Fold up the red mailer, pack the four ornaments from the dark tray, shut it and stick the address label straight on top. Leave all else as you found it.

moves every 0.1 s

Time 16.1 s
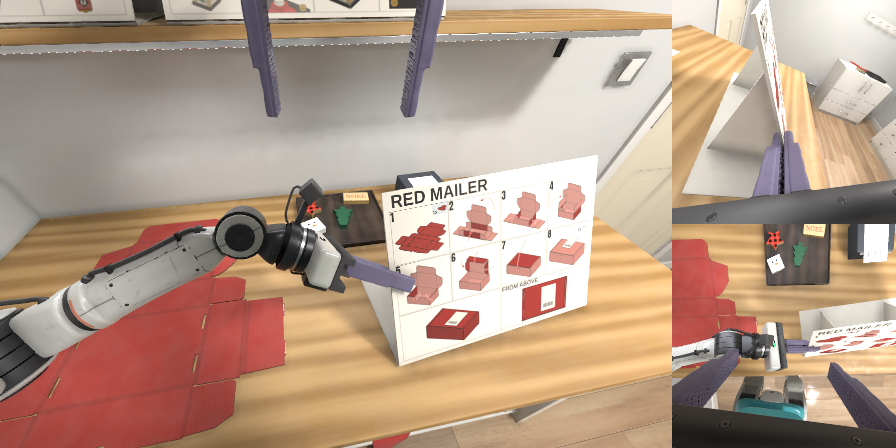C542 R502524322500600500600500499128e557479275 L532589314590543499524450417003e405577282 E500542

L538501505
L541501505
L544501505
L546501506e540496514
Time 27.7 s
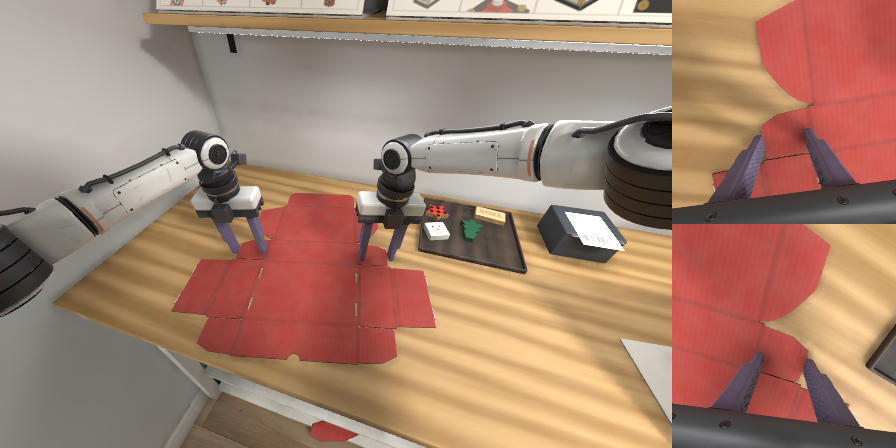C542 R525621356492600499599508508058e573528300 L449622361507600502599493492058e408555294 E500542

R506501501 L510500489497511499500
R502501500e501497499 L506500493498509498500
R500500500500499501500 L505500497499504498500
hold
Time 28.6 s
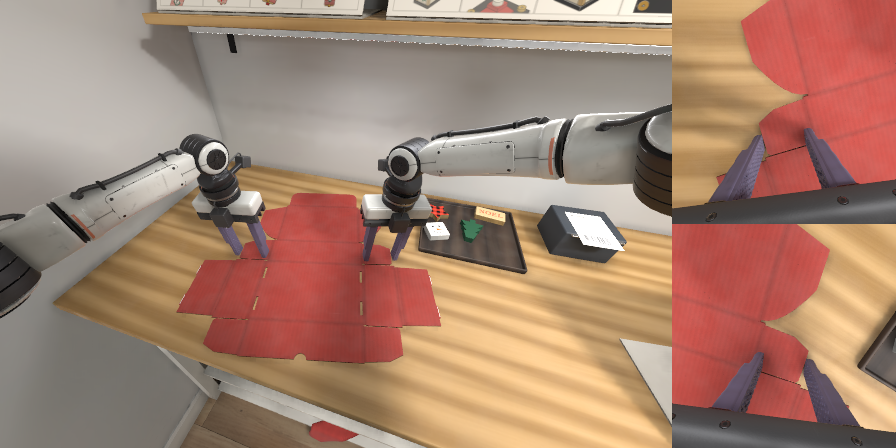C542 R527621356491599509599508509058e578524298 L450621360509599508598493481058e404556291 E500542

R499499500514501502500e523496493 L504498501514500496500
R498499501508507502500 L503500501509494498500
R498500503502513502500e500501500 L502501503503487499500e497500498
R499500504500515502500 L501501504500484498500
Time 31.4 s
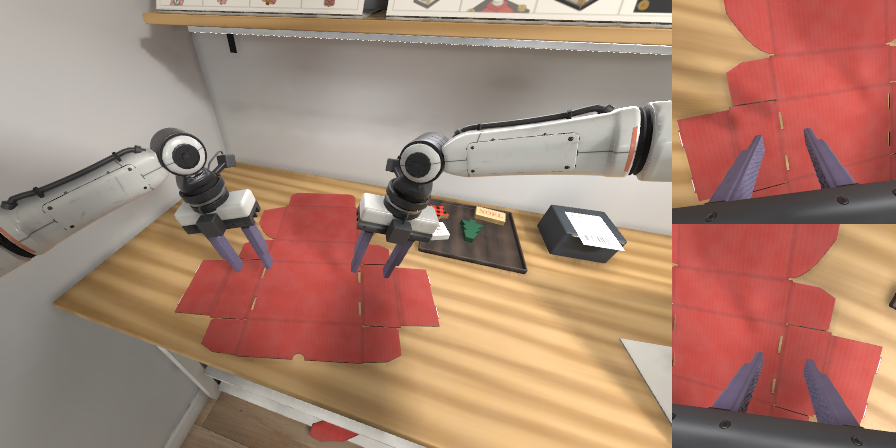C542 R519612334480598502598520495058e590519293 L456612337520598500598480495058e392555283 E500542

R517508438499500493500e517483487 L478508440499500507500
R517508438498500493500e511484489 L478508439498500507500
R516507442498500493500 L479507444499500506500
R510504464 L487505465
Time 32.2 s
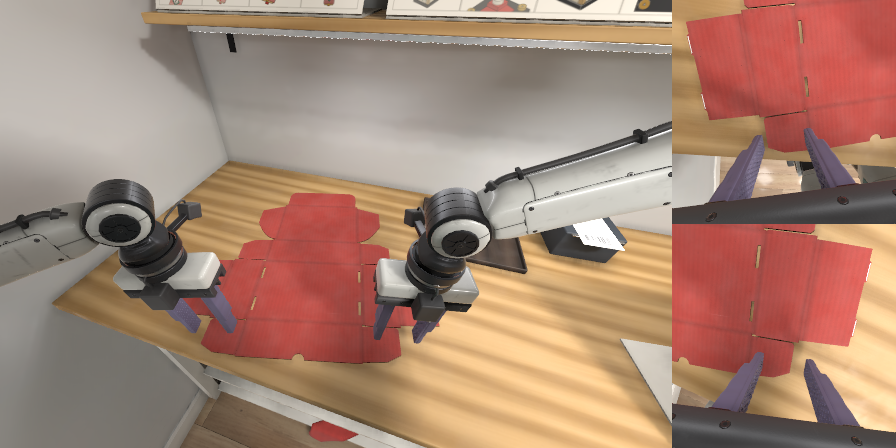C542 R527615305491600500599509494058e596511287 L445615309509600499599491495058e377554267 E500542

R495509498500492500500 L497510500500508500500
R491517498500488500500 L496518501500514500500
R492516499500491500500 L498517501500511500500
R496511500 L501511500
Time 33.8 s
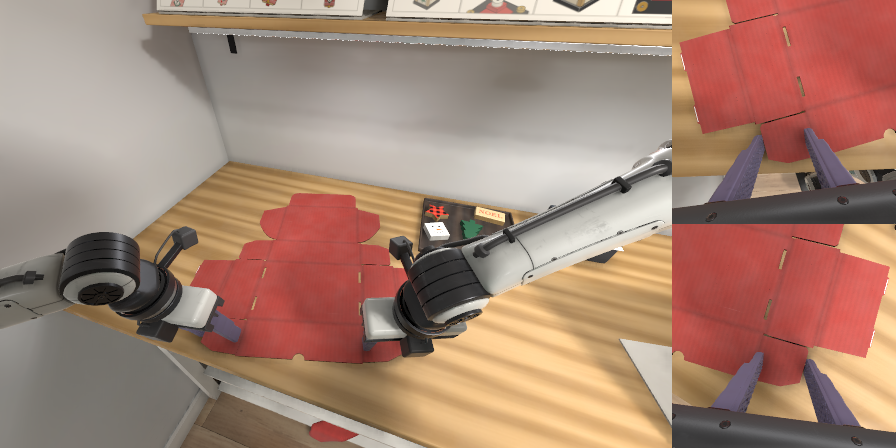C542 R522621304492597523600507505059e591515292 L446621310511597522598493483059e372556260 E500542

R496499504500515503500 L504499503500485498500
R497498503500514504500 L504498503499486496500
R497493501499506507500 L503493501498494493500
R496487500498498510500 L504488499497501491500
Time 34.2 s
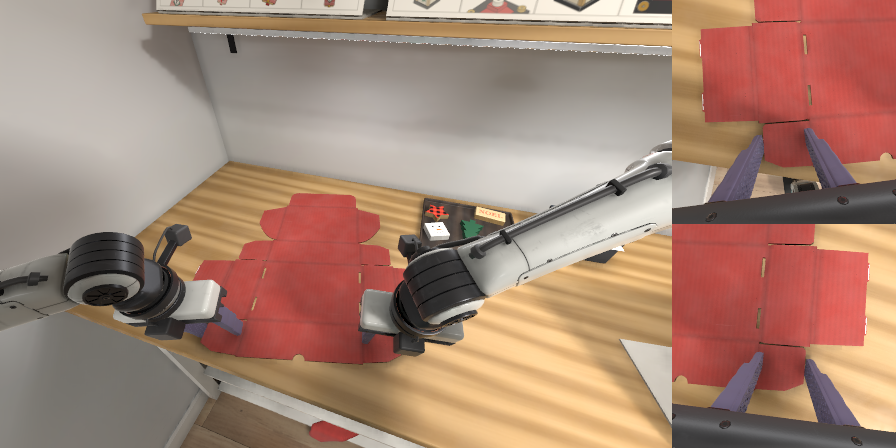C542 R522620305492597524599511488059e592516291 L446620310511597522599489500059e373556260 E500542

R494484500496495512500 L507484498495505489500
R493484500494495512500e526497483 L508484499493505488500
R494489501496497509500 L506489500495503492500e497492498
L504496500498501496500
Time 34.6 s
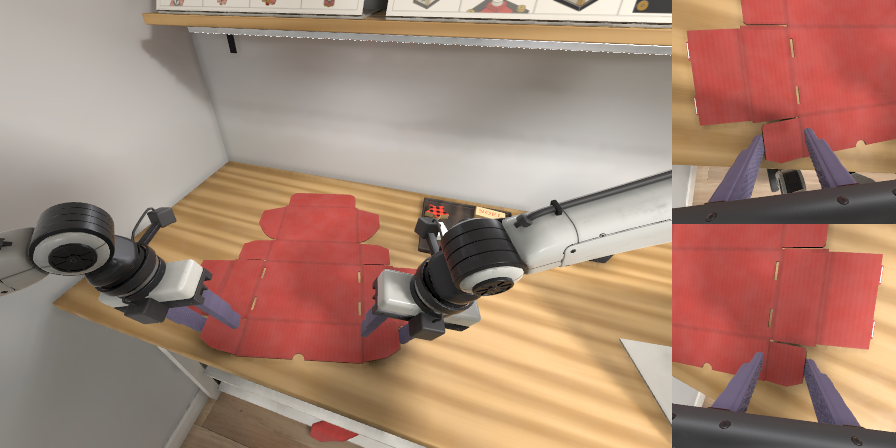C542 R521614305477596517597524493059e602515285 L448614310524596514597476496058e370552257 E500542

R497499500
R497499500500500501500
hold
hold
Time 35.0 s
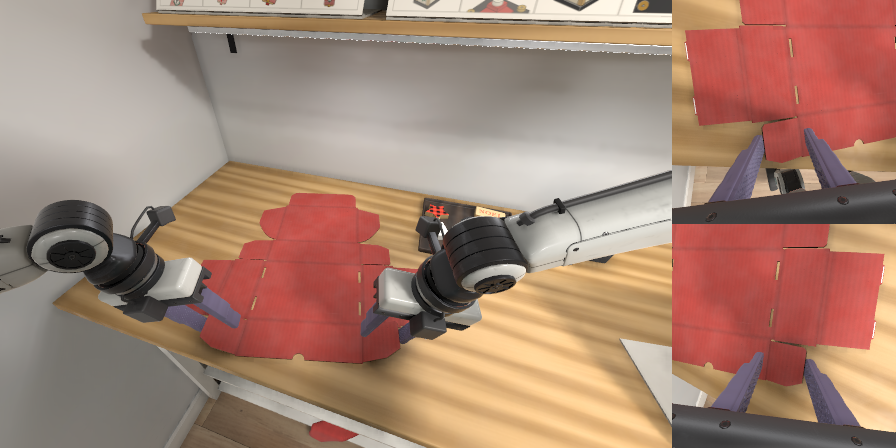C542 R521614305477596516597525493059e603515285 L448614310525596513597475496058e370552257 E500542

R490491501495498506497 L511492499494503494500
R481483501490495511492 L519484498489505490493
R475484502491495513500 L526485498490504489500
R474491502494497510486 L526491499493503491487
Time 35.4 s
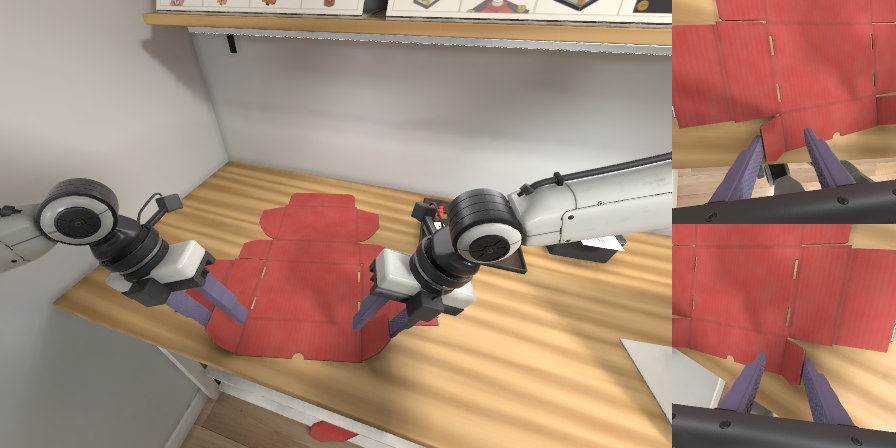C542 R515609306465594505593535494051e605517284 L454609309535594501593465494058e372553261 E500542

R473498501497499507500 L526498499497501494500
R474504501499500504500 L526503499499500496500
R476508502500500503500 L525509498500500497500
R478512502e481502512 L522513499500500498500
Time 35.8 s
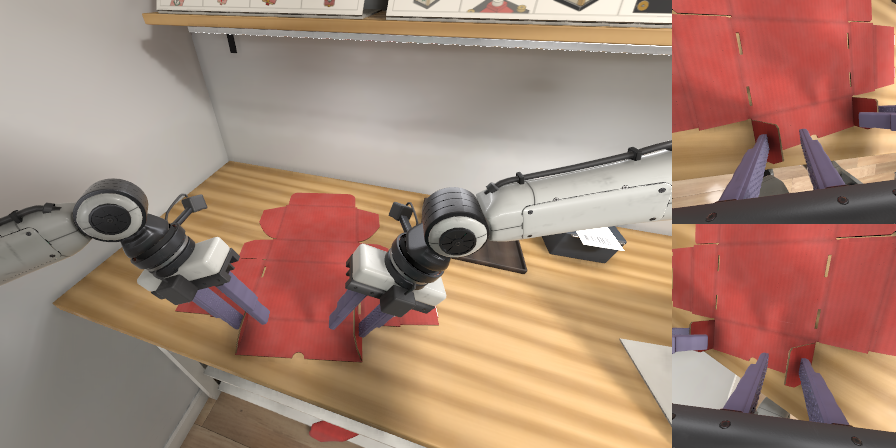C542 R505610306459591502591541494045e599520289 L464609309541591497591459494045e377556267 E500542

R481516501e480504512 L519516499
R485518501 L515518499
R491512500 L509512500
R499502501501500500505 L501502500500500500505
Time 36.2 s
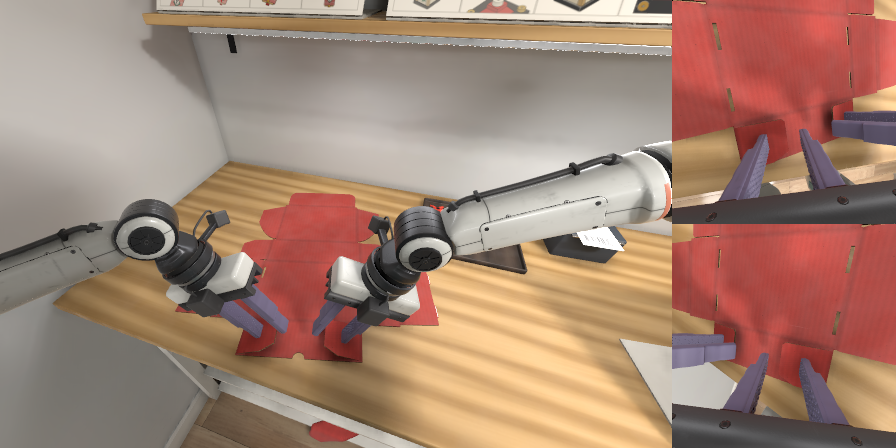C542 R497617306458591502591542494045e592523293 L472617308542591497591458494045e380560269 E500542

R512487503500500496500 L488487504501500504500
R526478508500500491513 L475478511501500509513
R535484523499500488500 L469484528501500512500
R537496540499500487500 L468495544500500513500
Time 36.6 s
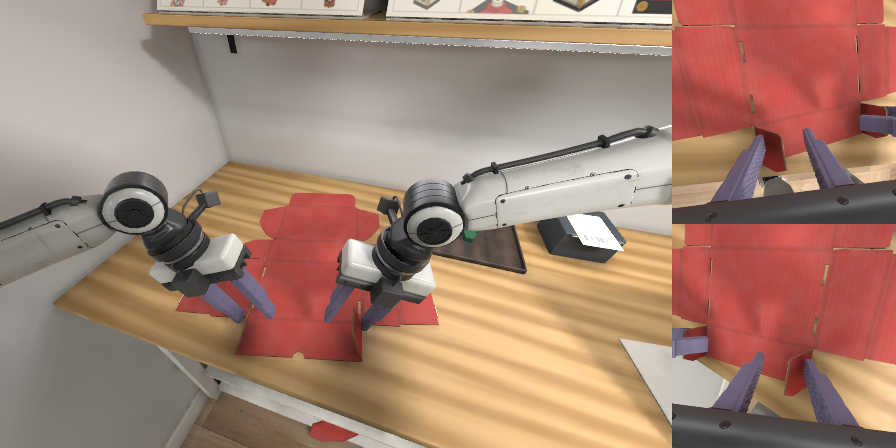C542 R507610312469595502595531494058e595518291 L463610315532595499595468494058e381556273 E500542

R533504552499500489500e491502505 L473504555500500512500
R527507557499500491500e485507509 L479507560500500509500
R524507559500500492500e481512511 L482507561501500507500
R522508559500500493500e477515512 L483507561501500507500
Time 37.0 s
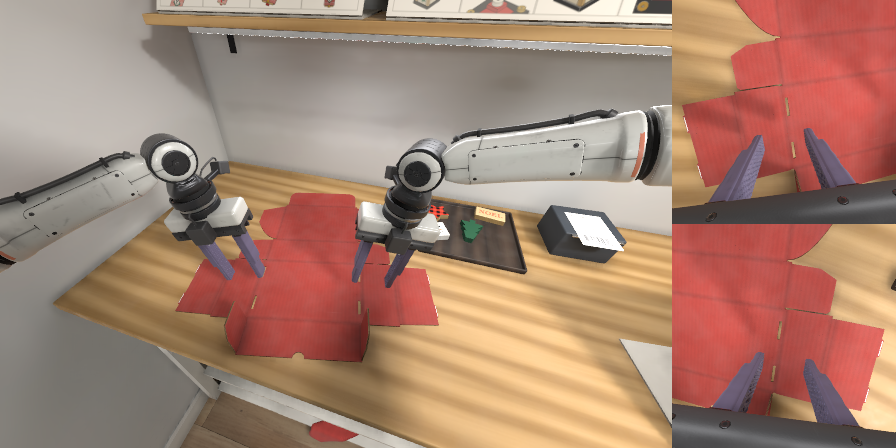C542 R518612332481598500598519494058e589521294 L454612336519598498598481494058e392554284 E500542

R521507556500500493500e474516512 L485507559502500508500
R520507553501500494500e471516512 L486507556502500507500
R514505536501500496500 L490505538502500505500
R506502515 L495502516
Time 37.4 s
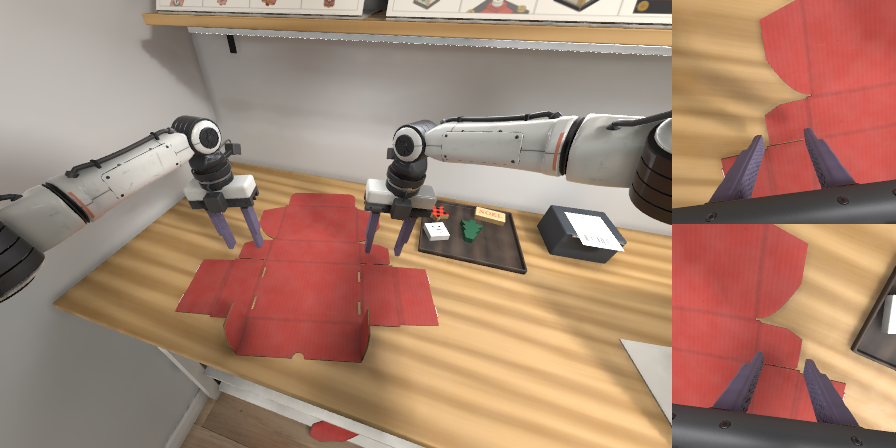C542 R528615356490600499599510494058e578528298 L447615361510600498599490493058e408551294 E500542

R501500503502501499500
hold
hold
hold
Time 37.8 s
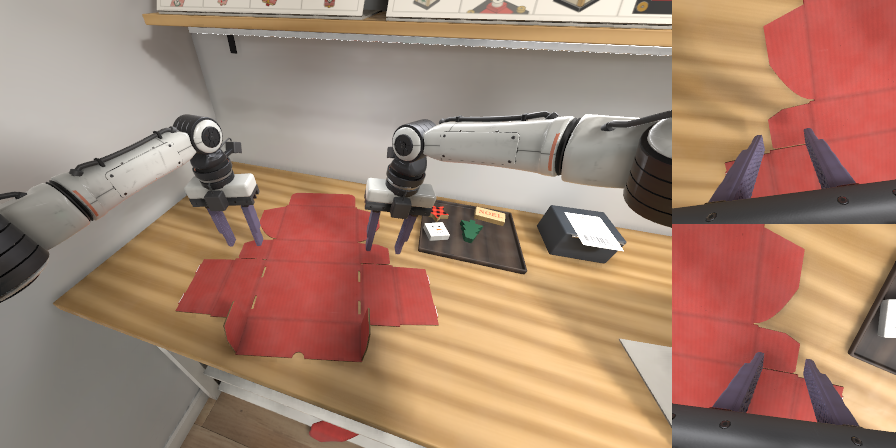C542 R528615357491600501599509493058e578528299 L447615362509600499599491493058e409551295 E500542

hold
R499508499500492500500 L501509499500507500500
R498517499500485500500 L502517498500514500500
R497517500500489500500 L502517499500511500500
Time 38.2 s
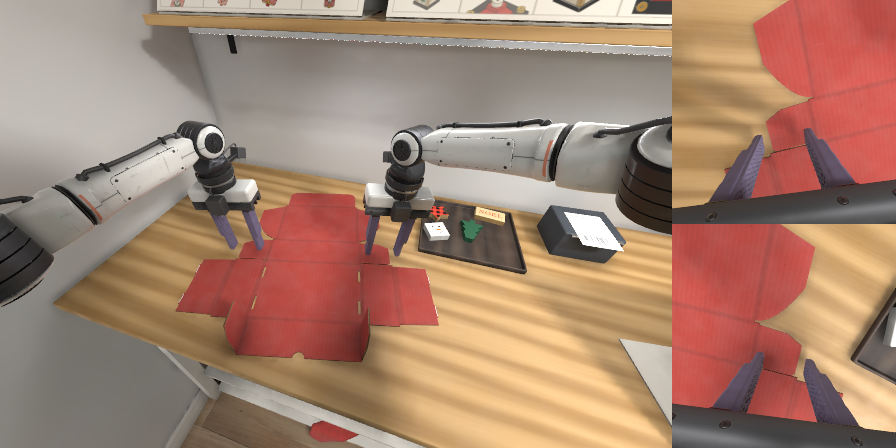C542 R528619357491600500599509505058e577531299 L447619361509600498598491483058e409552295 E500542

R497511500 L502510500
R496505500 L504505499
R494502500 L506502499
R494501500 L506500500
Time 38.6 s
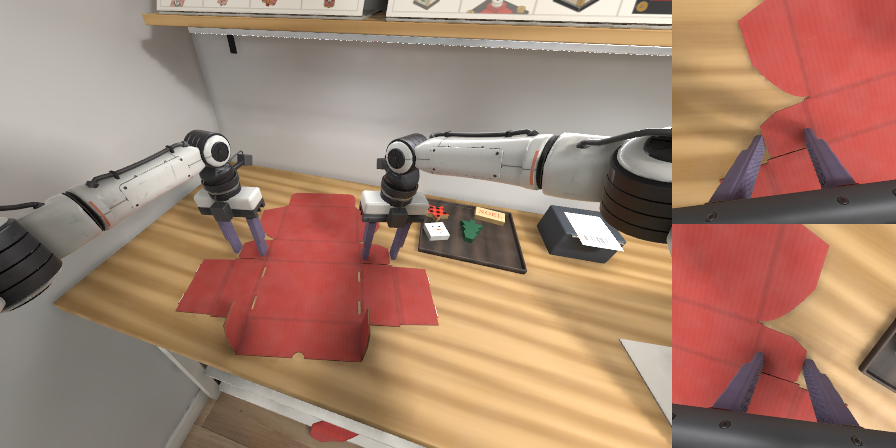C542 R526622357491600499599509508058e575533300 L449622361509600498598491480058e410554295 E500542

R495500500 L504500500
R495500500 L504500500
R495500500501500501500 L504500500501500499500
R495500500507500501500 L504499500506501498500
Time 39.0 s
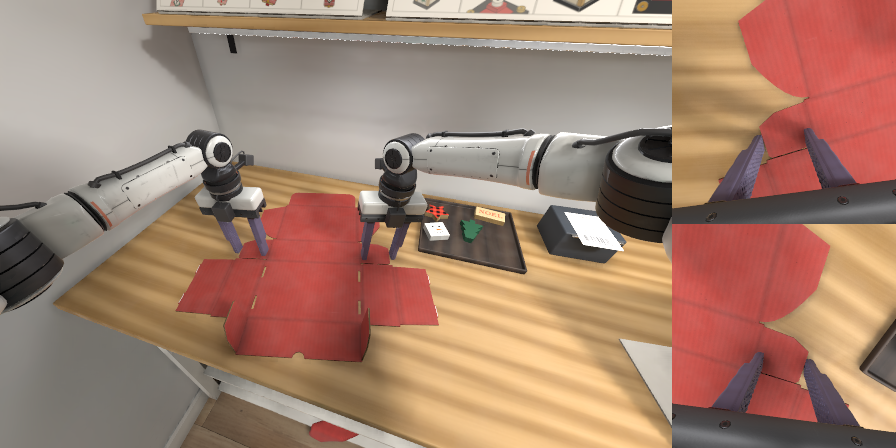C542 R526622357493600500599507507058e575532300 L449622361507600499598493481059e410554295 E500542

R496499500513499502500 L504498500512501496500e471504485
R496498500515499503500e522482492 L504498500515501495500e466505480
R495498500514500503500e516483493 L504498500514500496500e471504481
R495499501509506503500e505488497 L505498501509494497500
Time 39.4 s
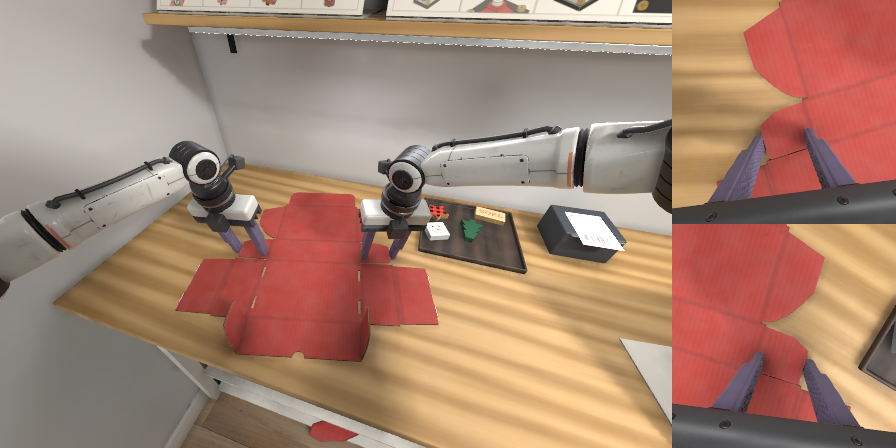C542 R526621357492598520599507508058e582525297 L449621361511598519598493479059e398555288 E500542

R495499503503512503500e498496500 L506499503503488498500
R495499503500515503500e493498502 L505500504500485497500
R496498503500514503500e496499501 L504498503500486496500
R496493501499506506500e507500498 L504493501499494494500
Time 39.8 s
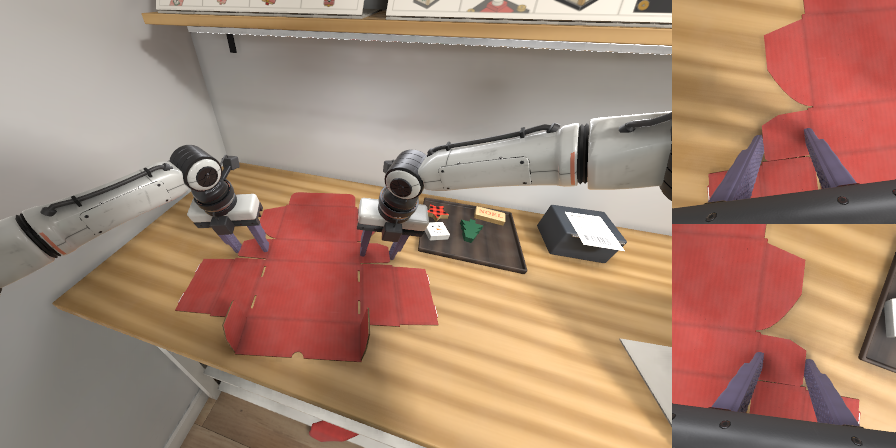C542 R525621358494597525599509489058e581523297 L449621363509597523600491499059e397556287 E500542

R495488499498499510500 L506488499497502491500
R493485499495495513500 L507484499494505488500
R492485499494495513500 L508484499492505488500
R493489500496497508500 L507490499495504492500
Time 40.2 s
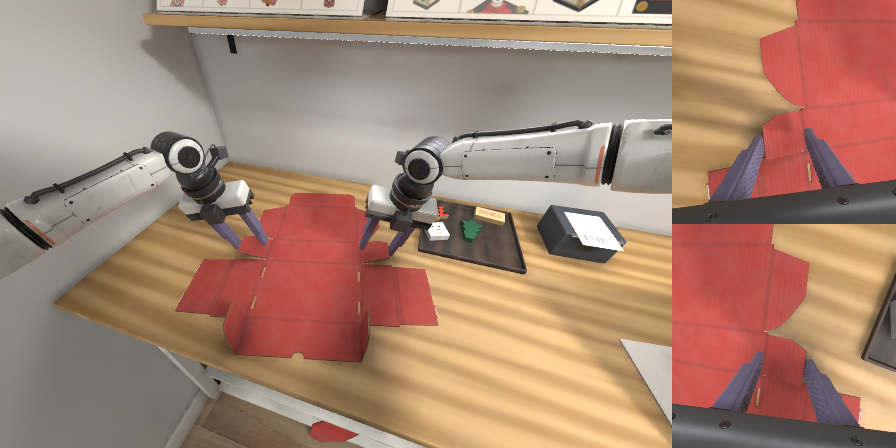C542 R524616358481596519597521491058e588526295 L450616363521596517598479497059e397555288 E500542

R496496500498499504500
hold
L504500500
hold
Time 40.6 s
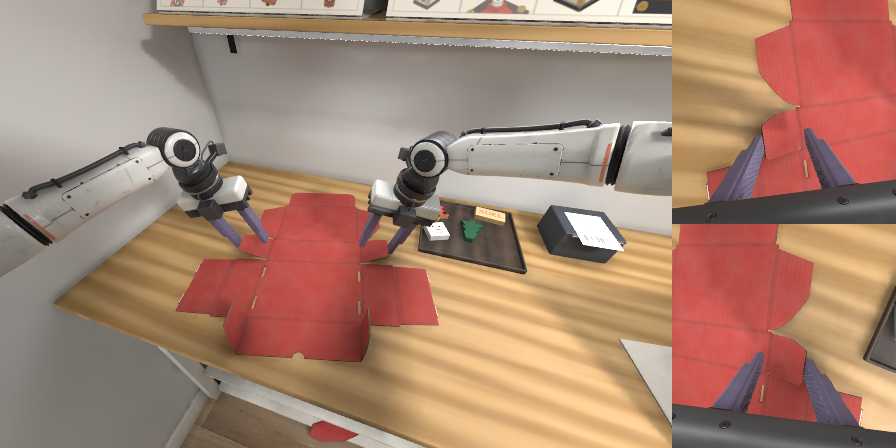C542 R524614358477596516597525492058e589527295 L451614362525596513597475495059e397554288 E500542

R493496500498499503500 L507496500497501497497
R486488500493496509500 L514488499492503492497
R478484500491495512493 L523484499489505489500
R475489501492496510500 L527488499491504490493
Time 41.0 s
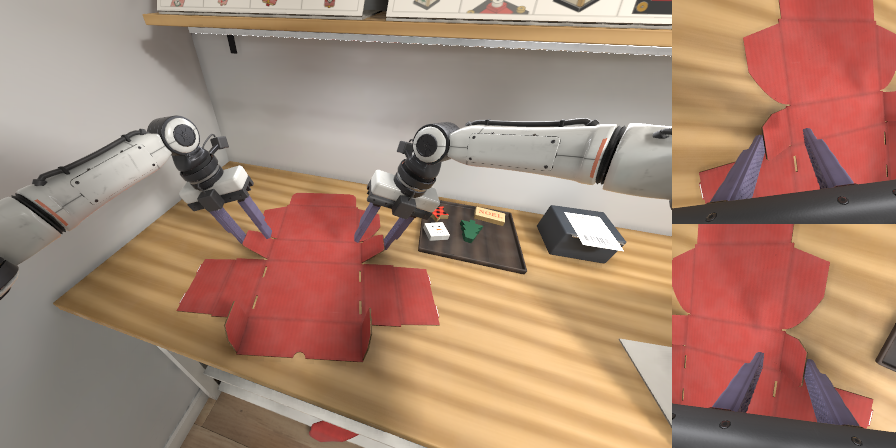C542 R519610358467594507594534494058e588530296 L455610362533594503594467494056e403553292 E500542

R473494502495498508487 L527493499495502492490
R473500501498499506500 L526500498498501495500
R475506501500500504486e485504505 L525507498499500497500
R477511502e484504504 L524510499500500498500
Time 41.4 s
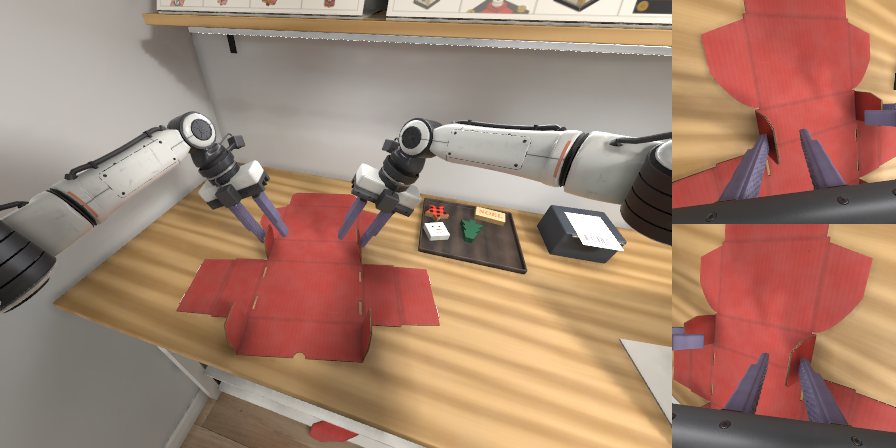C542 R508609359459591502591541494044e581533299 L467610361541591497591459494046e409554294 E500542

R479514502 L521514500
R482518501 L518518499500500499500
R487516501 L513517499
R494508500 L506509500
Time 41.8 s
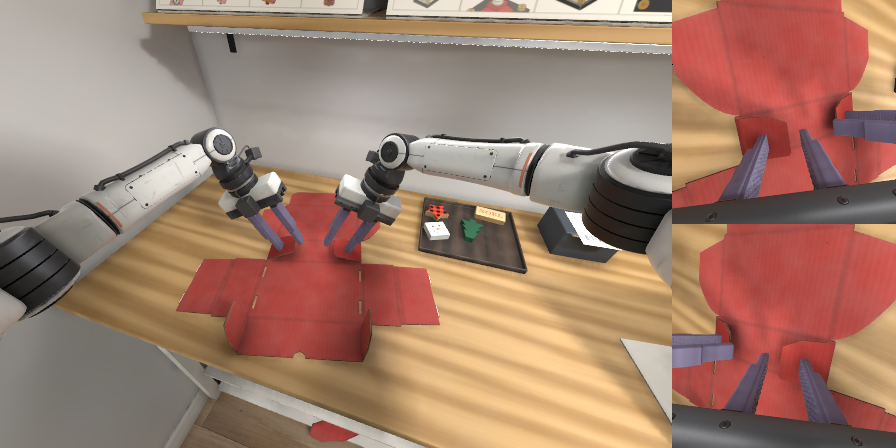C542 R501616359458591502591542494044e574537300 L474616361542591497591458494046e413558295 E500542

R502496500500500499510 L499495500
R514482499500500496500 L493476500500500501500e493486500
R524478496500500492528 L485464497500500502534
R532486488499500488500 L478463488500500504500
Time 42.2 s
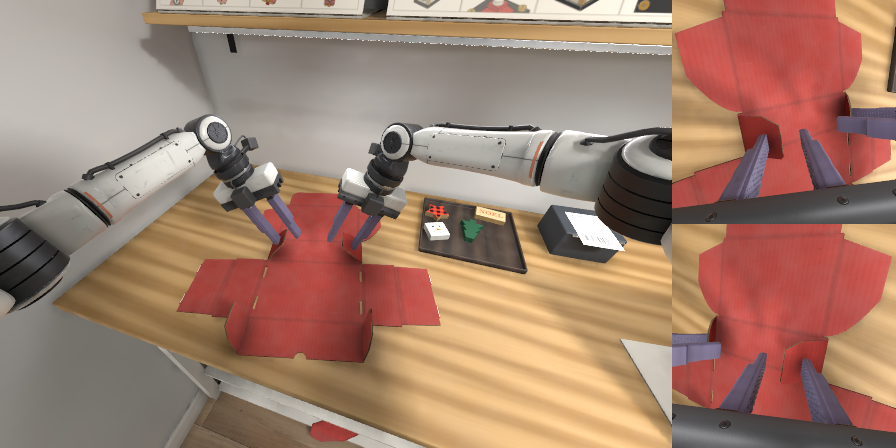C542 R505611358464593503593536494061e576532299 L472608360541591497591459494046e411553295 E500542

R525497475499500485531 L472469475501503507540
R505505460499500484500e496474497 L469478462502510509500
R484510455499500485500 L473488456504519509500
R469514465499500486500 L482497458505530508500
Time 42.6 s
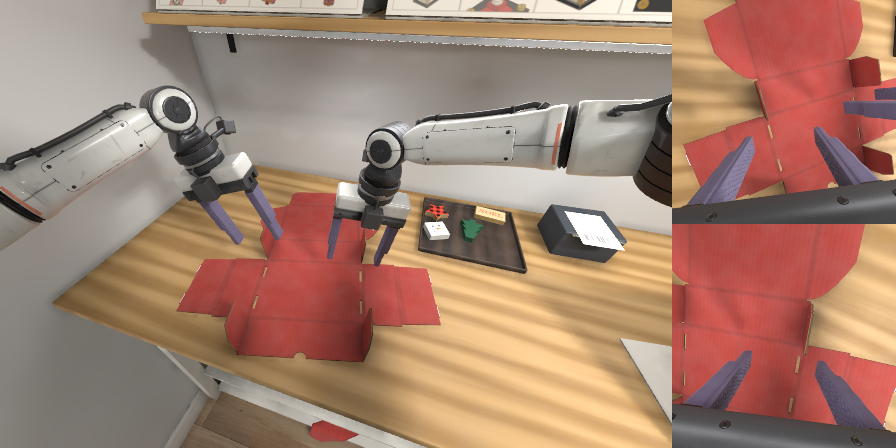C542 R508612344485599502599515494092e575522299 L460597346529596497593471479086e397549289 E500542

R464517477499500488500 L491502462505536507500e487497491
R469520484499500491500 L494503464505538506500e489497492
R478521489499500495500 L495502465505538506500e490496493
R490520495 L495503466505538506500
